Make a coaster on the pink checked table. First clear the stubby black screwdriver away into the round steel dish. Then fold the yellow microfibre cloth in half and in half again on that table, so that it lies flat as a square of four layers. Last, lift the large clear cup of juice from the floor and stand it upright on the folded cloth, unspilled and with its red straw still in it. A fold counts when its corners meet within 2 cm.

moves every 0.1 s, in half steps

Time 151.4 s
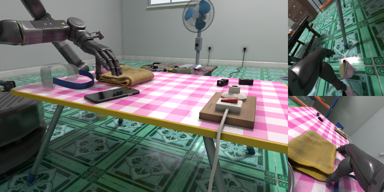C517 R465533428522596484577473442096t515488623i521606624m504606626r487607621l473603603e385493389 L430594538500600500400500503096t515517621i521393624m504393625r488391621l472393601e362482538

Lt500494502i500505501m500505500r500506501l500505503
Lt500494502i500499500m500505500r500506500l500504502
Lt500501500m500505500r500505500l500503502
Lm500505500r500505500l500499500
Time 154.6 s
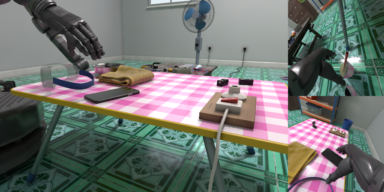C517 R455511394523592531586496449096t515488623i521606624m504606626r487607621l473603603e360476342 L430586539500600500400500503090t515508624i521400626m504404625r488404622l472404606e356479545

R481500446518492498500 L500470500
R489500467512496499500 L498482498
hold
hold
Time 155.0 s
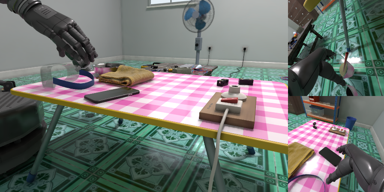C517 R453511387522588541588500452096t515488623i521606624m504606626r487607621l473603603e354467333 L430583538500600500400500503090t515508624i521400626m504404625r488404622l472404606e354477548

hold
hold
hold
L500498502
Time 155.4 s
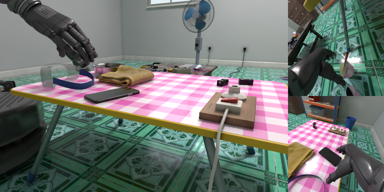C517 R453511387522588541588500452096t515488623i521606624m504606626r487607621l473603603e354467333 L430583538500600500400500503090t515508624i521400626m504404625r488404622l472404606e354477548

hold
Lt499486503i500506502
hold
hold
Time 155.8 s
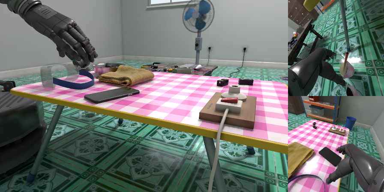C517 R453511387522588541588500452096t515488623i521606624m504606626r487607621l473603603e354467333 L430583539500600500400500503091t515508624i521399626m504405625r488404622l472404606e354477548

R501500514494502499500t500507501i500490501m500495499r500494500l500495503
R503500532486504499500t500513501i500485501m500489499r500488500l500491505
R508498559476506496500t500514501i500486500m500488500r500488500l500490505
R513496576470508497500i500488500m500487501r500488500l500490503e548580587
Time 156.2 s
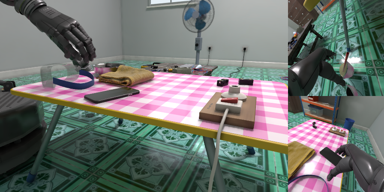C517 R453511392524591533586495450080t515498624i521591625m504596625r487596621l472594607e357474340 L430583539500600500400500503091t515508624i521399626m504405625r488404622l472404606e354477548

R513494588466508497500t500505500i500487500m500487500r500488500l500490502e558580604
R513494590464508496500t500501498i500487500m500488500r500488500l500489500e561572613
R513496592464508496500t500502498i500488500m500488500r500488500e557560618
R513498590464510496500t500508500i500495500m500488500r500488500l499496498e557546618
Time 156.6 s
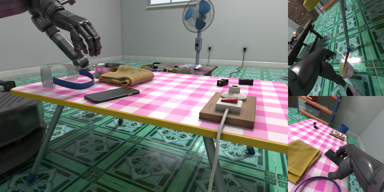C517 R456511409528596508583481448058t515505624i521575625m504580625r487580621l473579610e368489362 L430583539500600500400500503091t515508624i521399626m504404625r488404622l472404606e354477548

R511504592464510496500t500512500i500495500m500493500r500495500l499498499e551534616 L500496500
R505512589466510497500t500512500m500495500r500495500l500495500e543522609
R498524584466508497500t500511500m500497500l500495500
R492534580466508495500t500503500i500497500r500497500
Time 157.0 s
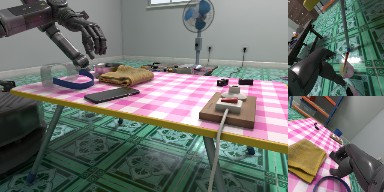C517 R458513424529595486579468448039t515517624i521570625m504572625r487573622l472575609e377494384 L430583539500600500400500503091t515508624i521399626m504405625r488404622l472404606e354477548

R490548563470506495500t501512498i500493499m500495499
R491554547478504498500t500503500i500501500m500499500
R493552527t500509499i500498500m500498500
R497542514498502500500t499498501i500504501m500502501
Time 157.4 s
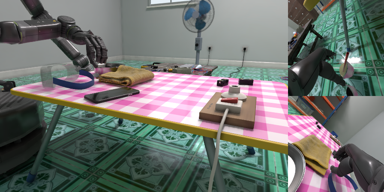C517 R456523436531589467576456452027t515526624i521568625m504568625r487571621l472573609e379494397 L430583539500600499400500503091t515508624i521399626m504405625r488404622l472404606e354477548

R498534502m500502500
R500526498 Lt500487503i499508502m500508501
R498516498t500498500
hold
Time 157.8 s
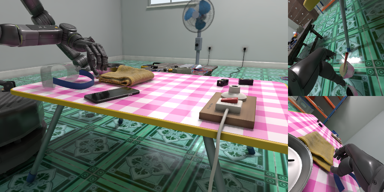C517 R456529436531589467576456452031t515524625i521570626m504570625r487571621l472573609e378494398 L430583539500600500400500503092t515508624i520399626m504405626r488404622l472404606e354477548

hold
hold
R500504500
R502512500
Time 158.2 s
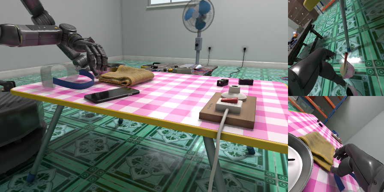C517 R456530436531589467576456452032t515523624i521570626m504570625r487571621l472573609e378494398 L430583539500600500400500503091t515509624i520399626m504405626r488404622l472404606e354477548

R502516500e510500499
R502514498
R500512498
R500508498
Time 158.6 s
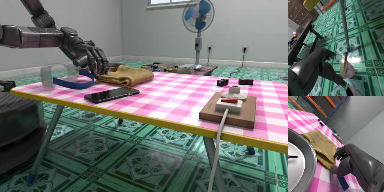C517 R456533436531589467576456452032t515523624i521570626m504570625r487571621l472573609e380494397 L430583539500600500400500503091t515509624i520399626m504405626r488404622l472404606e354477548

hold
hold
hold
R500500498t500505500i500494500m500495500r500495500l500495500
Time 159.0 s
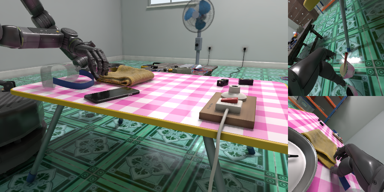C517 R456534436531589467576456452032t515523624i521570626m504570625r487571621l472573609e380494398 L430583539500600500400500503091t515509624i520399626m504405626r488404622l472404606e354477548

hold
R502502498t500505500i500493500m500495500r500495500l500495500
Rt500505500i500493500m500495500r500495500l500495500
R500500498t500504500i500493499m500495500r500495500l500495500
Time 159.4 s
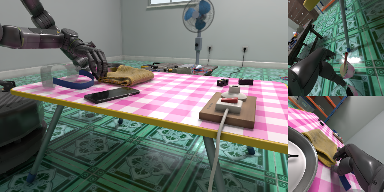C517 R457534436531589467576456452019t515529624i521562626m504564625r487564622l472566609e380494398 L430583539500600500400500503091t515509624i520399626m504405626r488404622l472404606e354477548

R500500498t500504500i500493499m500495500r500495500l500495500
Rt500505500i500494500m500495500r500495500l501495500
R500498498t500505500i500495500m500495500r500495500l501495500
Rt500506500i500493500m500495500r500495500l500495500
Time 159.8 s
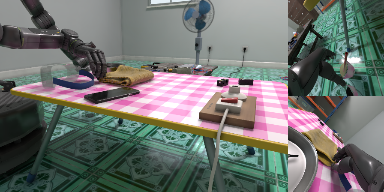C517 R457535436531589467576456452008t515534625i521556626m504558625r487558622l473559609e380494398 L430583539500600500400500503091t515509624i520399626m504405626r488404622l472404606e354477548

Rt500506500i500492499m500495500r500495500l500495500
Rt500507499i500492498m500495500r500495500l500495500
Rt500509499i500492498m500494500r500495500l500495500 Lt499487503i501508502m500507500
Rt500505499i500496499m500494500r500495500l500495500
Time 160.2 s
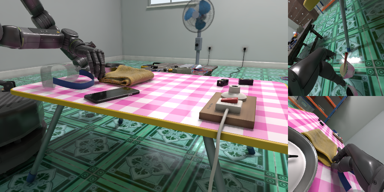C517 R457534436531589467576456452002t515535626i522552626m504552626r487551622l472553609e380494397 L430583539500600500400500503091t515509624i520399626m504405626r488404622l472404606e354477548

Rt500508498i499496499m500498499r500495500l500496500
Rt501513496i499492497m500497498
Rt501512497i499493498m500499498r500499500l500500501
R498496500t500503498i499502499m500506499r500507500l498508501
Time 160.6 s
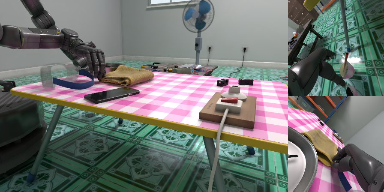C517 R457534436531589467576456452000t515536626i522553626m504551626r487547622l472550610e380494397 L430583539500600499400500503091t514509624i521400626m504405626r488404622l472404606e354477548

Rt500491499i499513501m500517501r499518501l499520501
R496494502t500485499i499517500m500519500r499523500l500520500
R496494502t500485499i500516499r501517500
R496492502t500492499r501508499l501508499
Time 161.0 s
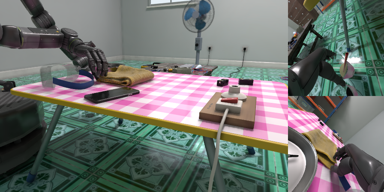C517 R456534436531589467576456452026t515526625i521566627m503569626r486567622l471569611e379494398 L430583539500600499400500503091t514509624i521400626m504405626r488404622l472404606e354477548

R496490502t500497500r501503499l501504499
R496488504i500501500
R496484504r500501500
R496472502
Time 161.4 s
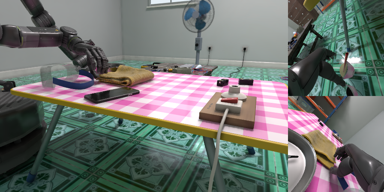C517 R456532437531589467576456452036t515521624i521573625m503572626r488572621l472574609e379494398 L430583539500600499400500503091t514509624i521400626m504405626r488404622l472404606e354477548

R498454500
R498428498 Lt501486503i500506502
R501414486504498500500
R508420463512496501500e504502462
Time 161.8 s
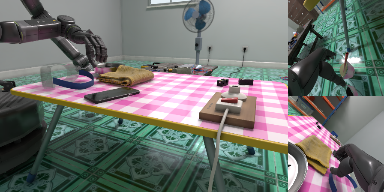C517 R455519437531590468576457452036t515521625i521573626m503572626r488573621l472574609e379494397 L430583539500600499400500503091t515509624i521399626m504406626r488404622l472404606e354477548

R514440439520494502500e500500438
R518462421528494503500e490498419
R517476413534492503500e479494407
R511486411536492504500e472488399
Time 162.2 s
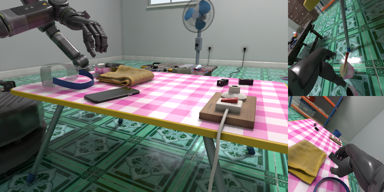C517 R459511423530595486579468448036t515521625i521573626m503572626r488573621l472574609e377494382 L430583539500600500400500503091t515509624i521400626m504406626r488404622l472404606e354477548

R503490410536490504500e465480392
R493496409534490501500e455468389
R485500410534492501500e445458386
R479502411536492504500e441444386
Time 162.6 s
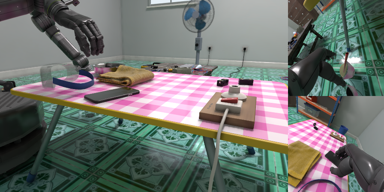C517 R458510406528595511583482448036t515521625i521573626m503572626r488573621l472574609e368488360 L430583539500600500400500503091t515509624i521400626m504406626r488404622l472404606e354477548

R477504413536492504500e441430388
R478504415534492503500
R481502426530492503500
R485500444522494502500
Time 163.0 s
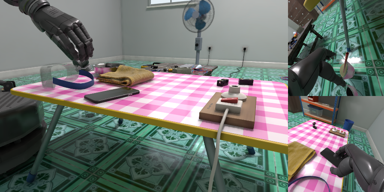C517 R454511391524591535587496450036t515521625i521573626m503572626r488573621l472574609e357473339 L430583539500600500400500503091t515509624i521400626m504406626r488404622l472404606e354477548

R489500465514496501500
R494500483508498501500
hold
hold
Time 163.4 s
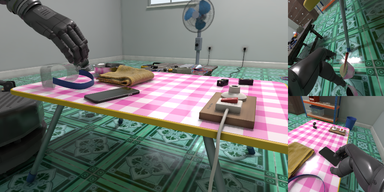C517 R452511386522588542588500452036t515521625i521573626m503572626r488573621l472574609e354467334 L430583539500600500400500503091t515509624i521400626m504406626r488404622l472404606e354477548

hold
L500488500
L498476502
L496460504e491476531
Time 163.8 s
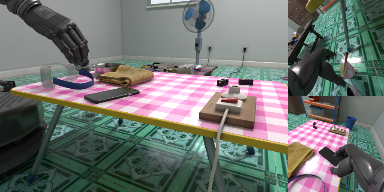C517 R452511386522588541588500452036t515521625i521573626m503572626r488573621l472574609e354467334 L430581539500600500400500503091t515509624i521400626m504406626r488404622l472404606e354476550

L496448502e488468539
L498434504e483460547
L496424502500502502500e479456548
L496414504e481450550
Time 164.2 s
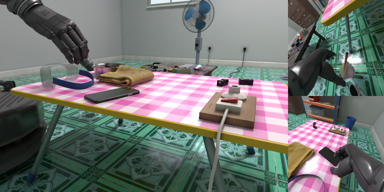C517 R452511386522588541588500452036t515521625i521573626m503572626r488573621l472574609e354467334 L430569539500600500400500503091t515509624i521400626m504406626r488404622l472404606e350469558

L496410502e483448547
L496412502e486448543
L498412502e486448539
L500412502e488448535
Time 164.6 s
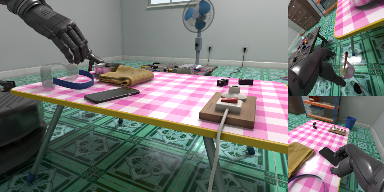C517 R452511386522588541588500452036t515521625i521573626m503572626r488573621l472574609e354467334 L429552540500600500400500504091t515509624i521400626m504406626r488404622l472404606e346458567

L498414500500500500500e489450531
L498414500
L498412500
L500410500
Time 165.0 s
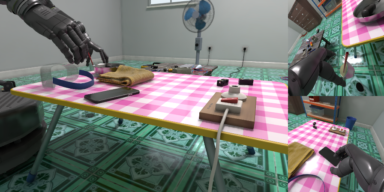C517 R452511387522588541588500452036t515521625i521573626m503572626r488573621l472574609e354467334 L429535540500600500400500504091t515509624i521400626m504406626r488404622l472404606e343448573

L500412500
L500414500
L500412500
L500412498
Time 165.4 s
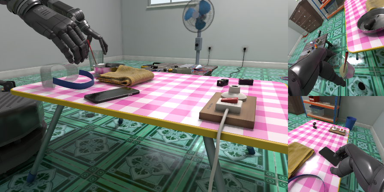C517 R452511387522588541588500452036t515521625i521573626m503572626r488573621l472574609e354467334 L429518540500600500400500504091t515509624i521400626m504406626r488404622l472404606e341439577

L500412498
L503414494
L507416487
L515426469e520486504
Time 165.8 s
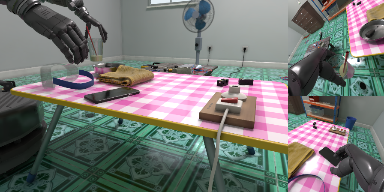C517 R452511387522588541588500452036t515521625i521573626m503572626r488573621l472574609e354467334 L430501539500600500400500504091t515509624i521400626m504406626r488404622l472404606e339433579

L523440452
L531462435
L536478425
L538490423
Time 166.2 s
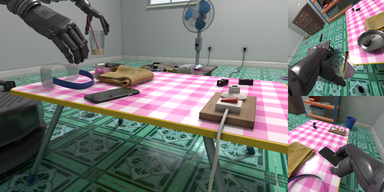C517 R452511386522588541588500452036t515521625i521573626m503572626r488573621l472574609e354467334 L435493527500600500400500504091t515509624i521400626m504406626r488404622l472404606e349437577

L538494423
L536496423
L536496421e578538464
L536498423t501486503i499506502m500505500
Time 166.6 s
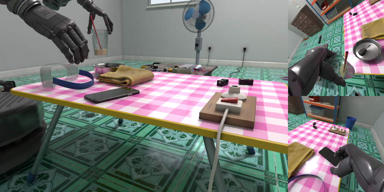C517 R452511386522588541588500452036t515521625i521573626m503572626r488573621l472574609e354467334 L442493514500600500400500504091t515509624i521400626m504406626r488404622l472404606e364446571

L538498423
L536498423t501483503i499508501m500508499r500501500
L536496423i500509501r500504500l500502501
L536496425t499484503m500510500e568520444
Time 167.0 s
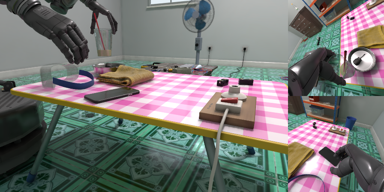C517 R452511386522588541588500452036t515521625i521573626m503572626r488573621l472574609e354467334 L450493496499600500400499504088t516507625i520402626m504405626r488406621l472405606e378453561

L536496425e566516442
L536496423e562514440
L536498423e559512436
L538496423e555510433
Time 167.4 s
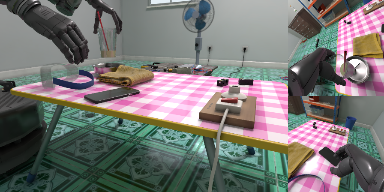C517 R452511386522588541588500452036t515521625i521573626m503572626r488573621l472574609e354467334 L458493481499600500400499504088t516507625i520403626m504405626r488408621l472406607e391455549

L536496425e553508433
L536496425e549504431
L536498425e545502430
L538494423e544498426
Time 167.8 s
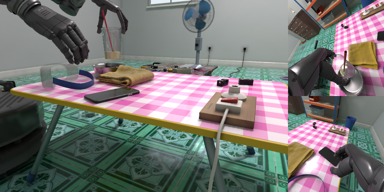C517 R452511386522588541588500452036t515521625i521573626m503572626r488573621l472574609e354467334 L466493466499600500400499504088t516507625i520403626m504405626r488408621l472406607e401456535

L536496423e540496426
L536496423t498484503i500505502e536494425
L536498425e532492425
L533502429e528490424
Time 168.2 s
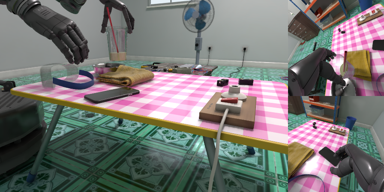C517 R452511386522588541588500452036t515521625i521573626m503572626r488573621l472574609e354467334 L473493450499600500400499504091t515508624i520400626m504405626r488408621l472406607e409455520

L533506431t499484503i500510502e527480430
L526514442e525474446
L518524460e522474462
L510530477e514480479
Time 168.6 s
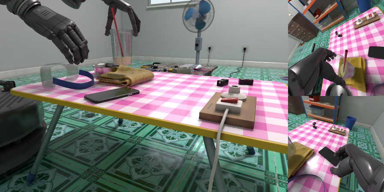C517 R452511386522588541588500452036t515521625i521573626m503572626r488573621l472574609e354467334 L479496439499600500400499504089t514508624i520402626m504406626r488408621l472406607e414451508

L505530486e509484487
L502528496e507490495
L500520498e504494496
L498510500e502496498
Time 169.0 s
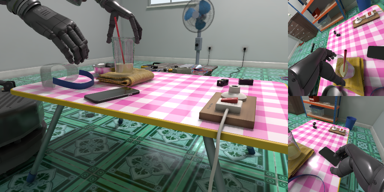C517 R452511386522588541588500452036t515521625i521573626m503572626r488573621l472574609e354467334 L480503437500600500400500504089t514508624i520402626m504406626r488408621l472406607e415448507

hold
hold
hold
hold
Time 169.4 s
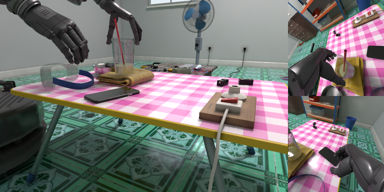C517 R452511386522588541588500452036t515521625i521573626m503572626r488573621l472574609e354467334 L480503437500600500400500504089t514508624i520402626m504406626r488408621l472406607e415448507

hold
L498496502
hold
L498496502
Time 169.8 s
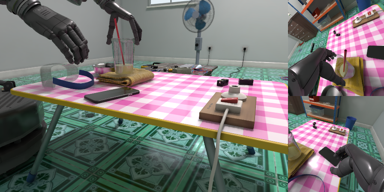C517 R452511386522588541588500452036t515521625i521573626m503572626r488573621l472574609e354467334 L480503437500600500400500504089t514508624i520402626m504406626r488408621l472406607e415448507

hold
Lt500484503i500506501
hold
hold
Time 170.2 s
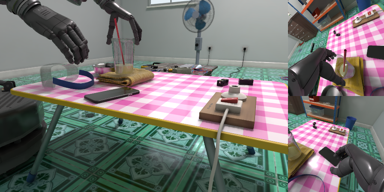C517 R452511386522588541588500452036t515521625i521573626m503572626r488573621l472574609e354467334 L480503437500600500400500504088t514508624i520402626m504406626r488408621l472406607e415448507

L498500502
L498506502
L496510504
L496510502
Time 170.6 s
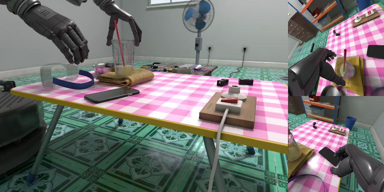C517 R452511386522588541588500452036t515521625i521573626m503572626r488573621l472574609e354467334 L480505437500600500400500504088t515508624i520402626m504406626r488408621l472406607e415449507

L496508502
L498508502
L498508504
L498510504
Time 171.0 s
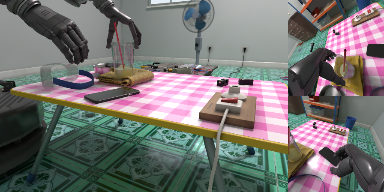C517 R452511386522588541588500452036t515521625i521573626m503572626r488573621l472574609e354467334 L479507437500600500400500504088t515508624i520402626m504406626r488408621l472406607e414450507

L496510504
L498494500
hold
hold
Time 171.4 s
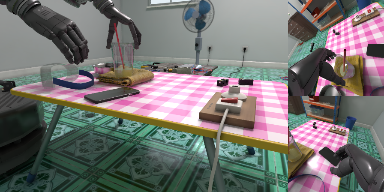C517 R452511386522588541588500452036t515521625i521573626m503572626r488573621l472574609e354467334 L479507438500600500400500504088t515507624i520402626m504406626r488408621l472406607e414450507

hold
hold
hold
Lt500490502i500504501m499506500
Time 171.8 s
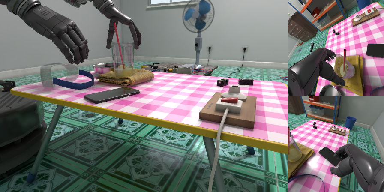C517 R452511386522588541588500452036t515521625i521573626m503572626r488573621l472574609e354467334 L479507437500600500400500504088t515507624i520402626m504406626r488408621l472406607e414450507

Lt500498500i500501500m500501500
Lt500501500i500499500m500499500r500499500l500499500
Lt500501500i500499500m500499500r500498500
Lt500501500i500499500m500498500r500497500l500498499
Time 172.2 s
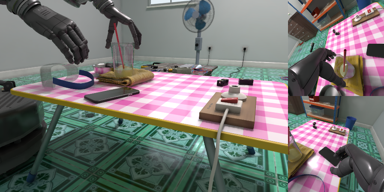C517 R452511386522588541588500452036t515521625i521573626m503572626r488573621l472574609e354467334 L479507437500600500400500504094t515511623i520399626m504404626r488407622l472405607e414450507

Lt500501500i500499500m500498500r500497500l500497499
L500498502t500505497i500493497m500489499r500490500l500493496
Lt500512493i500486492m500484495r500483496l499486492
Lt500514492i500484491m500484493r500485496l500484490
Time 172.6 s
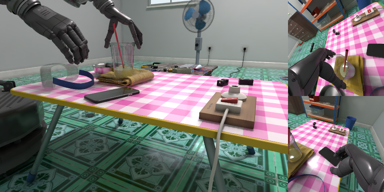C517 R452511386522588541588500452036t515521625i521573626m503572626r488573621l472574609e354467334 L479507438500600500400500504096t515517620i520392623m504393625r488396621l473400605e414450507

Lt500507496i501491494r500488495
Lt500501499m500495497r500492496
Ll499496497
Lt501500500r500498499l499497497
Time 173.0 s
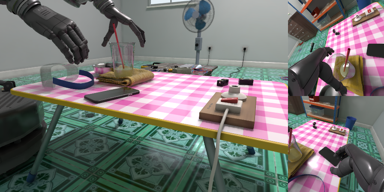C517 R452511386522588541588500452036t515521625i521573626m503572626r488573621l472574609e354467334 L479507438500600500400500504096t515524617i521383617m504383619r488383615l472388597e414450507

Lt501500501
Lt500499500i500501500
Lt499499500
hold
